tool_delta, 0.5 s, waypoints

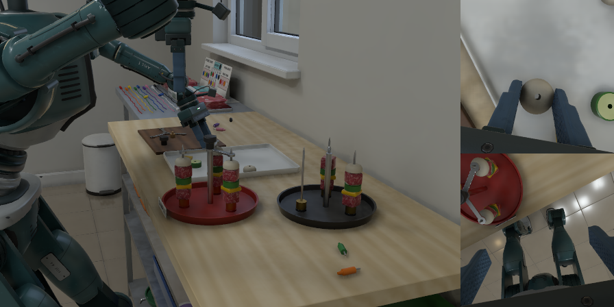R -98 166 1013, 0 100 0, 7 0 -100, 110. L -70 447 1548, 43 88 -17, -38 0 -93, 35. Base. Camera 499, 0 30 95, 100 0 0

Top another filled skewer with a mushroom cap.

R500500500 L602542501501500498498 B500500500
